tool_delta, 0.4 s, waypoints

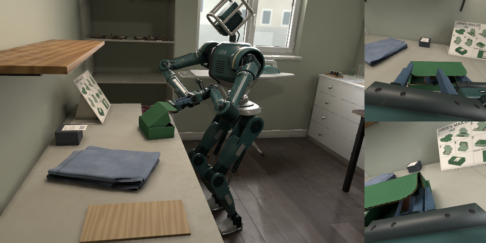R -121 492 1617, -92 19 -35, -35 3 94, 2. L -3 411 1503, -92 28 -26, -23 13 96, 60. Base. Camera 600, 1 33 94, 100 -4 0

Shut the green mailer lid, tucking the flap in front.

R500500500500500500498 L523526526468467558500 B500500500
